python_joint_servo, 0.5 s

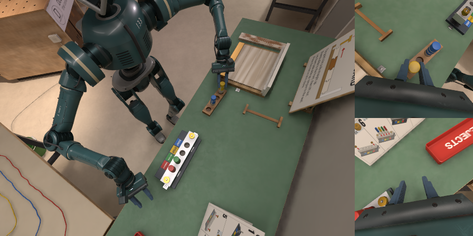R joints 28 62 -31 100 -140 64 42, 549 -430 933, 61 -16 -77, -25 -97 1, 43. L joints 46 74 -67 118 -106 40 -6, 443 243 913, 42 -45 -79, -73 -69 0, 26. Torso joints 436. Base. Camera 695 -250 1663, -37 23 -90, 73 68 -13
right.servo_j([0.483, 1.074, -0.536, 1.742, -2.449, 1.111, 0.737])
right.gripper.move(0.043)
left.servo_j([0.809, 1.297, -1.177, 2.053, -1.842, 0.694, -0.098])
left.gripper.move(0.026)
torso.move(0.436)
base.move(0.000, 0.000, 0.000)

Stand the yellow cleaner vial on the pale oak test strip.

left.servo_j([0.927, 1.300, -1.085, 2.150, -1.777, 0.876, -0.006])
left.gripper.move(0.016)
